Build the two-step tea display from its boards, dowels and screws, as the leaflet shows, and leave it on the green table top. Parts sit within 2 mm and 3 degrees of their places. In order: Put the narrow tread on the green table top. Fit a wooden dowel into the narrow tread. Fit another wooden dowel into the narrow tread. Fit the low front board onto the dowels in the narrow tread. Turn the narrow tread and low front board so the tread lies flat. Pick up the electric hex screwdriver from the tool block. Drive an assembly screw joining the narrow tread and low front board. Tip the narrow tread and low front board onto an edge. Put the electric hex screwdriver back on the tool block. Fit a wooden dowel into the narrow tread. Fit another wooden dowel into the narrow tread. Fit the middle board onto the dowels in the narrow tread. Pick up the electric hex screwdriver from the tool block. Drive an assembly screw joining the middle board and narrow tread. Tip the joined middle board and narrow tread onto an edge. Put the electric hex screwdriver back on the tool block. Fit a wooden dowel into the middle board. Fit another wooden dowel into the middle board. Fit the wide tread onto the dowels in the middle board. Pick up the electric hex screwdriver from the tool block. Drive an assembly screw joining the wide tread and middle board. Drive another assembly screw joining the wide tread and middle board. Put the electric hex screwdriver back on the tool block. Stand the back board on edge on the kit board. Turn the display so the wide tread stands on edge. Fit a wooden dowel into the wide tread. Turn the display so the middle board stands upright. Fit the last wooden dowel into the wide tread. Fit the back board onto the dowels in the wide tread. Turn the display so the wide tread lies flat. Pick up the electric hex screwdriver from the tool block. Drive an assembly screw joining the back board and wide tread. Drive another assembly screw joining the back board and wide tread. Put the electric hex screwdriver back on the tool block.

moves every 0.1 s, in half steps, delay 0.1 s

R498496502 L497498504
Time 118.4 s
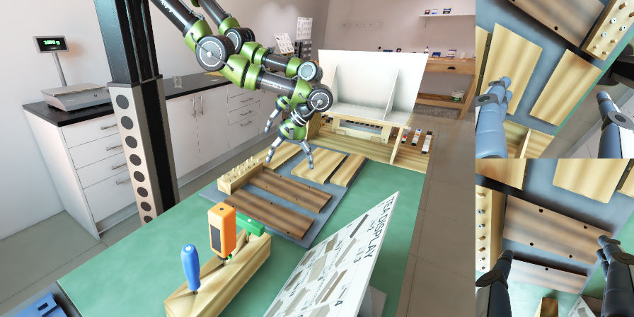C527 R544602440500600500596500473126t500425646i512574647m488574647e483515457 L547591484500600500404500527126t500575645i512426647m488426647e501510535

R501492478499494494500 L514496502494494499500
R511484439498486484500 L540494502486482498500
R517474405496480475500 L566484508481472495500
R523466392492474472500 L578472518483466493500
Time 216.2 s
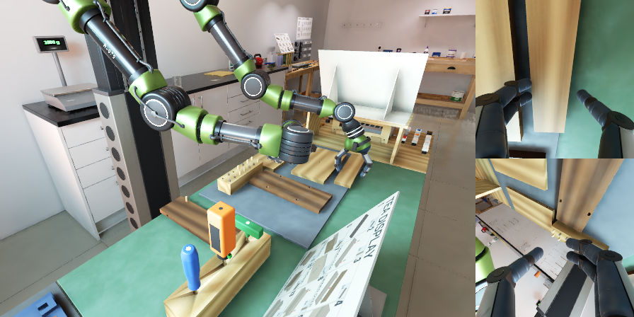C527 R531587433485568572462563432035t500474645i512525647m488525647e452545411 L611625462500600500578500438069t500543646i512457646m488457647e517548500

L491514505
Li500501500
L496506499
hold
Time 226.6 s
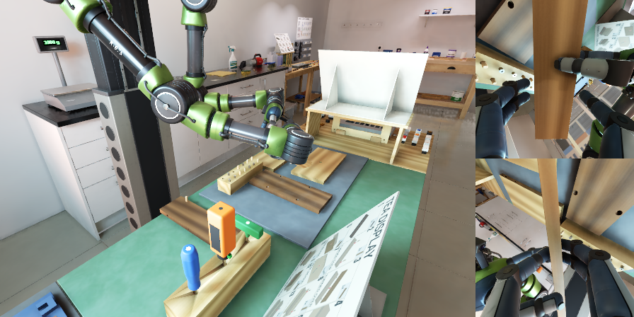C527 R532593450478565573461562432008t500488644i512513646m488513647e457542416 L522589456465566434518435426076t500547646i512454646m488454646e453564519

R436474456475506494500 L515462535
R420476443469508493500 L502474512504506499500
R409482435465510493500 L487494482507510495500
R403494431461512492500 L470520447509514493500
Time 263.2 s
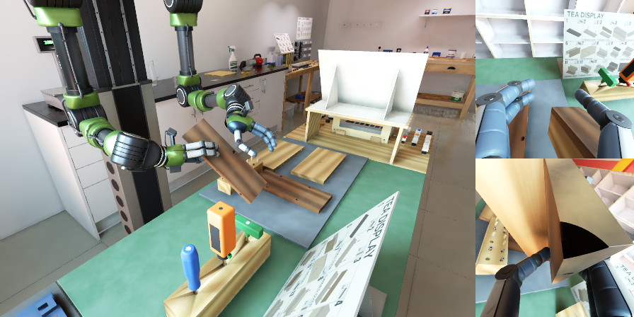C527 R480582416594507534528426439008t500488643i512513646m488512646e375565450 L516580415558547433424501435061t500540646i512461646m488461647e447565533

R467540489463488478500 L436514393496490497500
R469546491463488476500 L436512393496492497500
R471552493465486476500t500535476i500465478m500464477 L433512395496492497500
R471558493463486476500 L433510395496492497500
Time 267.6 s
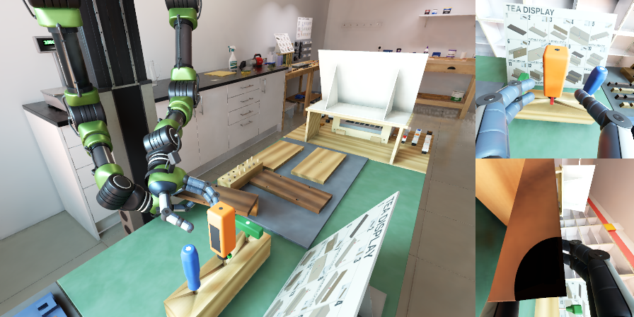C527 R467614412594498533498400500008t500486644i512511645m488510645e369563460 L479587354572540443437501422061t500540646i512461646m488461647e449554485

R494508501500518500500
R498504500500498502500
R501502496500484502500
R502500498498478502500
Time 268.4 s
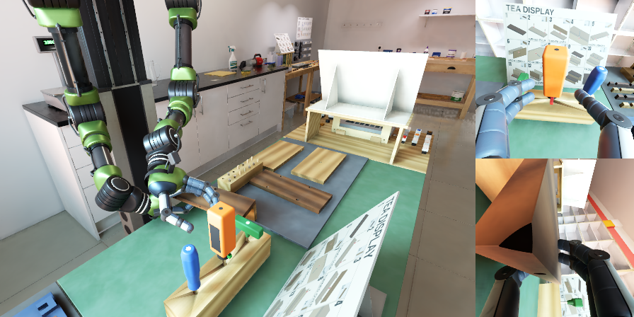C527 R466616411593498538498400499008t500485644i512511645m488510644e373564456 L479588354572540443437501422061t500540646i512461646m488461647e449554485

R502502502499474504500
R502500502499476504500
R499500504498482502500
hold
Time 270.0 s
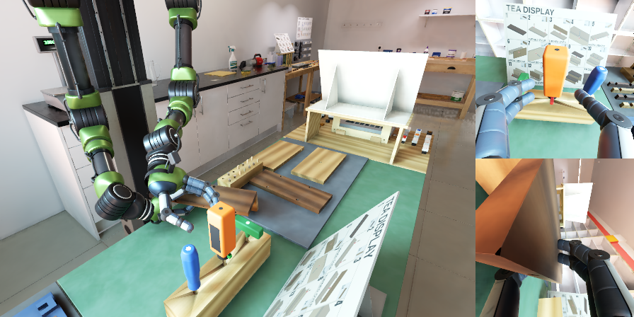C527 R466616411585499553499400500008t500485645i512510645m488509644e377565449 L479588354572540443437501422061t500540646i512461646m488461647e449554485

hold
hold
hold
hold
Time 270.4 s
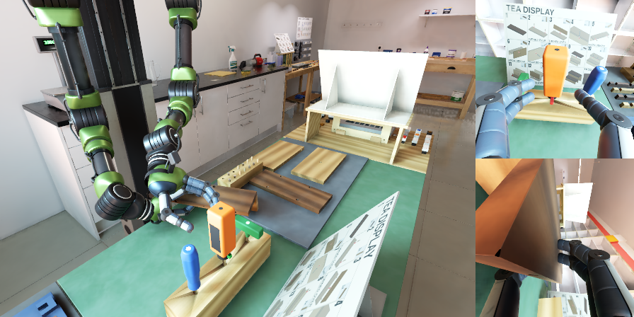C527 R466616411585499553499400500008t500485645i512510645m488509644e377565449 L479588354572540443437501422061t500540646i512461646m488461647e449554485

hold
hold
hold
hold
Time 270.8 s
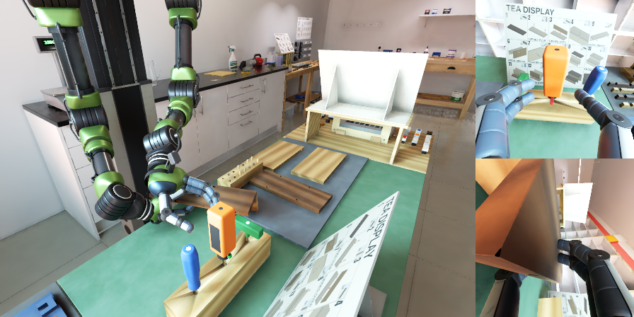C527 R466616411585499553499400500008t500485645i512511645m488509644e377565449 L479588354572540443437501422061t500540646i512461646m488461647e449554485

hold
hold
hold
hold
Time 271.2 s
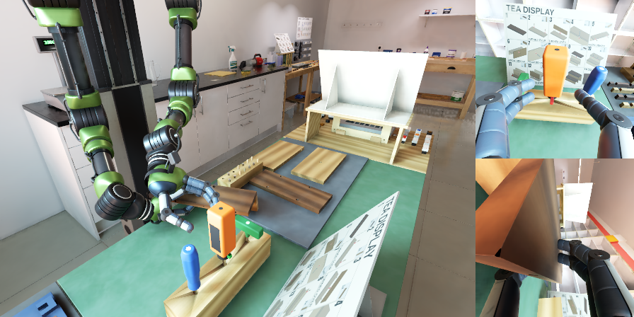C527 R466616411585499553499400500008t500485645i512511645m488509644e377565449 L479588354572540443437501422061t500540646i512461646m488461647e449554485

Ri500470483m500468479
hold
hold
hold
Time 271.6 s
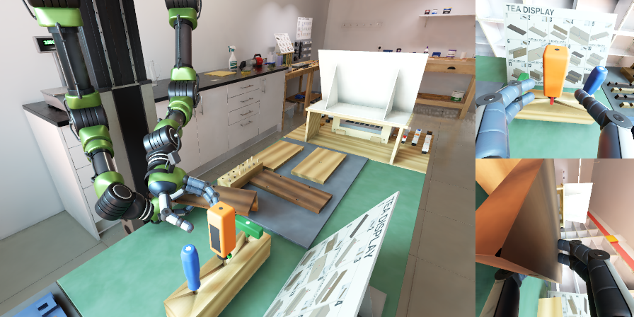C527 R466616411585499553499400500008t500485645i512511645m488509644e377565449 L479588354572540443437501422061t500540646i512461646m488461647e449554485

hold
R502500502
hold
hold
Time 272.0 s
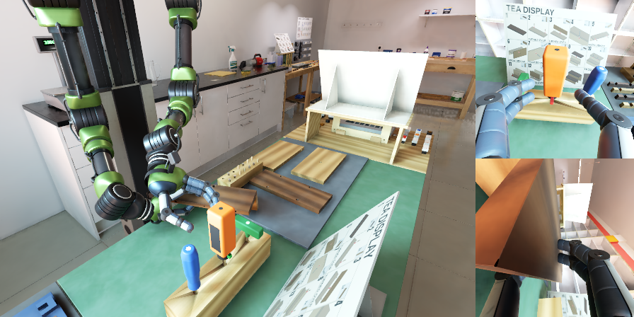C527 R466616411585499553499400500008t500485645i512511645m488509644e377565449 L479587354572540443437501422061t500540646i512461646m488461647e449554485

hold
hold
hold
hold
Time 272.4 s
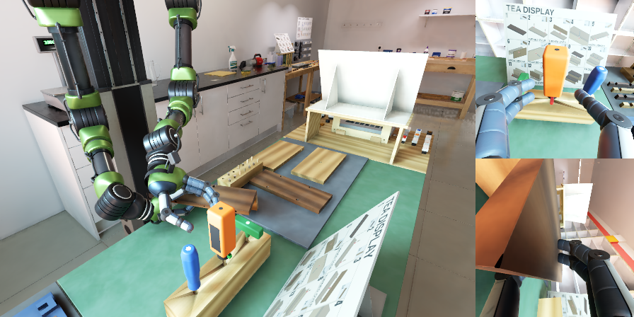C527 R466616411585499553499400500008t500485645i512511645m488509644e377565449 L479588354572540443437501422061t500540646i512461646m488461647e449554485

hold
hold
hold
hold
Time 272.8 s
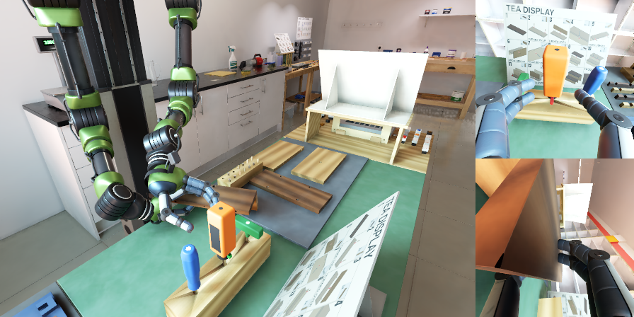C527 R466616411585499553499400500008t500485645i512511645m488509644e377565449 L479588354572540443437501422061t500540646i512461646m488461647e449554485

Rt500540473m500468480
hold
hold
hold
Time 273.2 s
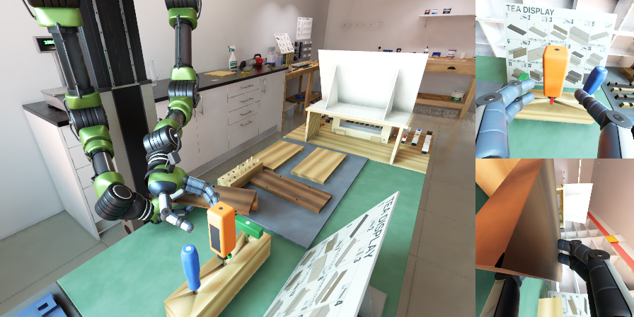C527 R466616411585499553499400500008t500485645i512511645m488509644e377565449 L479587354572540443437501422061t500540646i512461646m488461647e449554485

hold
R501486504500502502500
R501474504500506502500
R501474504500514500500
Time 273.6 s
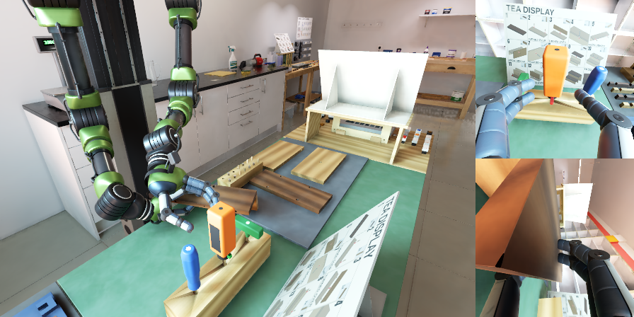C527 R466616411585499553500400499008t500485645i512510645m488509644e377565449 L479588354572540443437501422061t500540646i512461646m488461647e449554485

R499484506498522500500
R497492506498528500500
R497496508500528500500t500539474m500466478
R497496506500530498500
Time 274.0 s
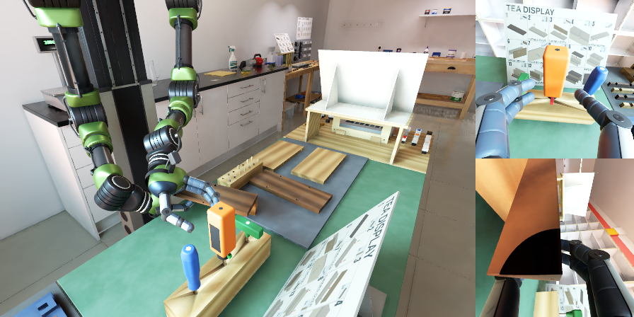C527 R466613411590501543501400500008t500485644i512511645m488510645e372564456 L479588354572540443438501422061t500540646i512461646m488461647e449554485

R499498506500528498500
R501504506500526498500
R499510506500520500500
R499518504500512500500
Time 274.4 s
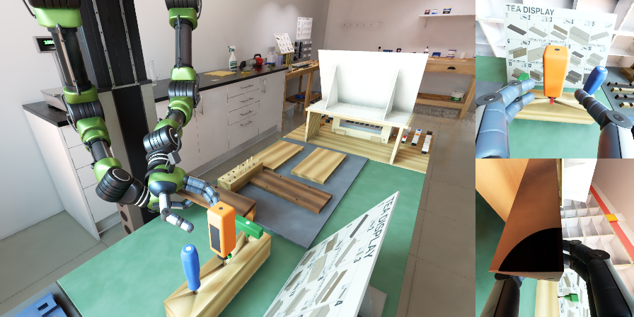C527 R466613412596500526500400500008t500485644i512511645m488510645e367562463 L479588354572540443437501422061t500540646i512461646m488461647e449554485

R500518502
R500514502
hold
hold
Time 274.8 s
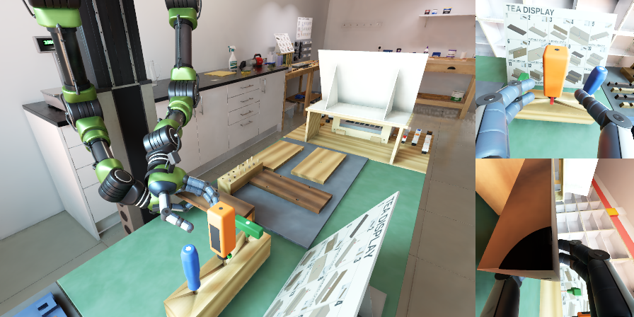C527 R466616412598500521500400500008t500485644i512511645m488510645e366562463 L479587354572540443437501422061t500540646i512461646m488461647e449554485

hold
Rt500531482i500476488m500473485
Rt500511496i500491497m500490496
Rt500499500i500501500m500501500
Rt500498500i500502500m500502500
Rt500497500i500502500m500502500
Rt500496500i500503500m500503500
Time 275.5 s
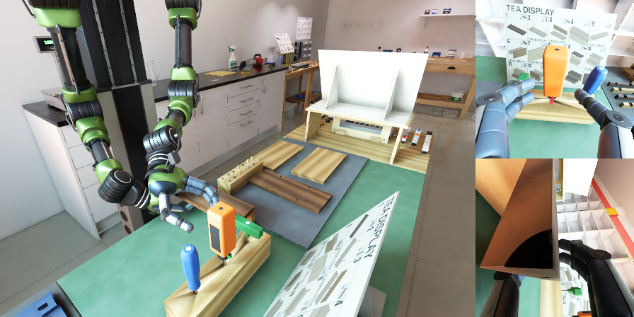C527 R466616411598500521500400500013t500483645i512513646m488513645e366562463 L479588354572540443437501422061t500540646i512461646m488461647e449554485

Rt500495500i500506500m500506501
Rt500496500i500506500m500506501
Rt500498500m500505501
hold
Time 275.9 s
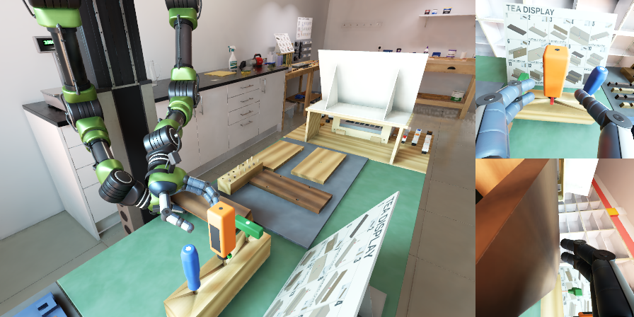C527 R466617412598500521500400500025t500476645i512518646m488517646e366562463 L479588354572540443437501422061t500540646i512461646m488461647e449554485

Rm500502500
hold
Rm500501500
Rt500501500
R502498502500498500500
R515498494500488500500
R529498484500476500500t500501500
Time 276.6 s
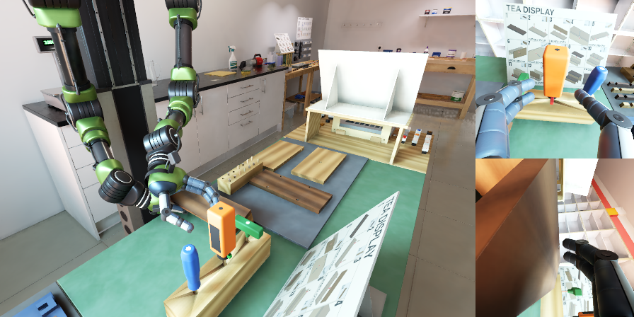C527 R466616412598500522500400500028t500475645i512520646m488520646e366562463 L479588354572540443437501422061t500540646i512461646m488461647e449554485

R538500477498468500500
R540500476500464500500t500502500
R542498476500462502500
R540496480500464502500
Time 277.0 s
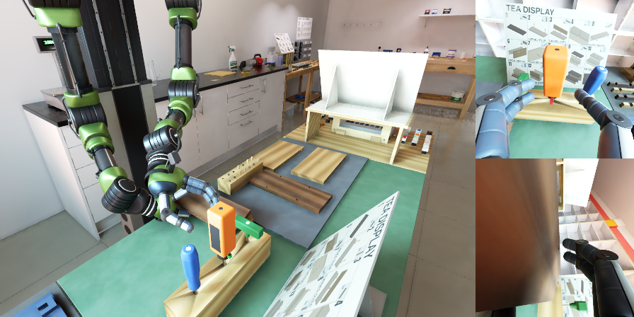C527 R472617408593499538499400500027t500476645i512520646m488521646e374564452 L479588354572540443437501422061t500540646i512461646m488461647e449554485

R526496488498476502500
hold
hold
Ri500497500m500496500
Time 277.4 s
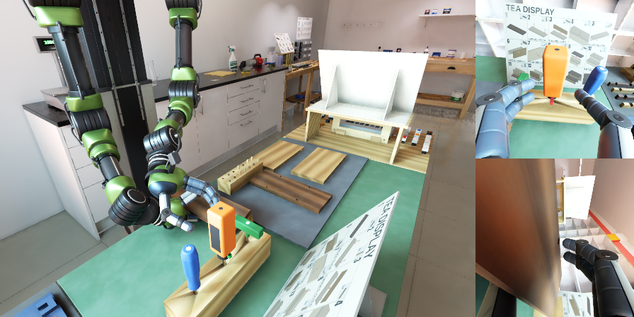C527 R477616405585500552500400500026t500477645i512520646m488521646e382565441 L479588354572540443437501422061t500540646i512461646m488461647e449554485

R500498502500500500500i500496500
Rm500495500
Ri500496500m500495500
Ri500496500m500495500
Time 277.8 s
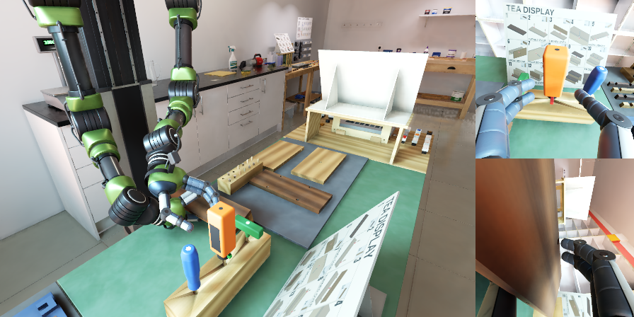C527 R477616405585500553500400500023t500477645i512517646m488517646e383565440 L479588354572540443437501422061t500540646i512461646m488461647e449554485

Ri500496500m500495500
Ri500496500m500495500
Ri500496500m500495500
Ri500496500m500495500
